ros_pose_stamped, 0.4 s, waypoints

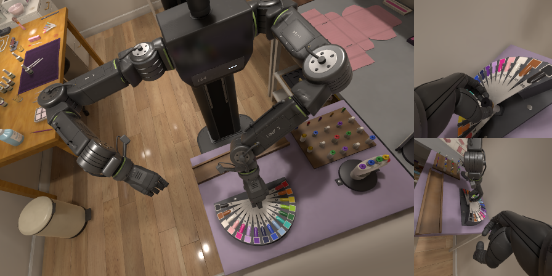R 419 -312 211, 0 0 -100, 65 76 0, 6, tips 15 26 91, 15 53 92, 5 37 62, -8 34 56, -18 33 50. L 528 -52 71, -1 1 -100, -100 -2 1, 16, tips 13 -25 104, 20 -53 105, 5 -54 105, -8 -34 53, -17 -33 48. Base. Camera 684 -107 809, -51 -2 -86, 30 93 -20
right_pose: {position: {x: 0.4189, y: -0.3123, z: 0.2107}, orientation: {x: -0.347, y: -0.938, z: -0.001, w: 0.000}}
right_gripper: {position: 0.0058}
right_thumb: {thumb_x: 0.0147, thumb_y: 0.0263, thumb_z: 0.0909}
right_index: {index_x: 0.0149, index_y: 0.0527, index_z: 0.0919}
right_middle: {middle_x: 0.0051, middle_y: 0.0368, middle_z: 0.0624}
right_ring: {ring_x: -0.0083, ring_y: 0.0340, ring_z: 0.0556}
right_little: {little_x: -0.0177, little_y: 0.0332, little_z: 0.0496}
left_pose: {position: {x: 0.5279, y: -0.0516, z: 0.0712}, orientation: {x: 0.715, y: -0.699, z: -0.005, w: 0.001}}
left_gripper: {position: 0.0159}
left_thumb: {thumb_x: 0.0130, thumb_y: -0.0247, thumb_z: 0.1040}
left_index: {index_x: 0.0199, index_y: -0.0530, index_z: 0.1050}
left_middle: {middle_x: 0.0053, middle_y: -0.0536, middle_z: 0.1051}
left_ring: {ring_x: -0.0079, ring_y: -0.0336, ring_z: 0.0528}
left_little: {little_x: -0.0173, little_y: -0.0326, little_z: 0.0478}
base: {forward: 0.0000, left: 0.0000, turn_left: 0.000}

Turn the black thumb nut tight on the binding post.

right_pose: {position: {x: 0.4191, y: -0.3111, z: 0.2109}, orientation: {x: -0.347, y: -0.938, z: -0.001, w: 0.000}}
right_thumb: {thumb_x: 0.0147, thumb_y: 0.0264, thumb_z: 0.0909}
right_index: {index_x: 0.0149, index_y: 0.0525, index_z: 0.0918}
right_middle: {middle_x: 0.0050, middle_y: 0.0369, middle_z: 0.0619}
right_ring: {ring_x: -0.0083, ring_y: 0.0340, ring_z: 0.0551}
right_little: {little_x: -0.0179, little_y: 0.0333, little_z: 0.0493}
left_pose: {position: {x: 0.5271, y: -0.0498, z: 0.0703}, orientation: {x: 0.315, y: -0.949, z: -0.004, w: 0.002}}
left_gripper: {position: 0.0000}
left_thumb: {thumb_x: 0.0131, thumb_y: -0.0369, thumb_z: 0.1010}
left_index: {index_x: 0.0186, index_y: -0.0458, index_z: 0.1031}
left_middle: {middle_x: 0.0053, middle_y: -0.0473, middle_z: 0.1031}
left_ring: {ring_x: -0.0088, ring_y: -0.0337, ring_z: 0.0497}
left_little: {little_x: -0.0172, little_y: -0.0327, little_z: 0.0453}
